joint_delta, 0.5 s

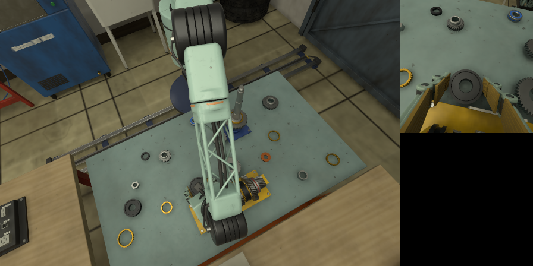R joints 20 75 52 -13 83 -19, 833 -364 772, -53 -5 -85, -8 100 0, 81. Torso joints 153. Camera 1006 -376 1618, -42 14 -90, 45 89 -7

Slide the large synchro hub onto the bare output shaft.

R504412624492461497489
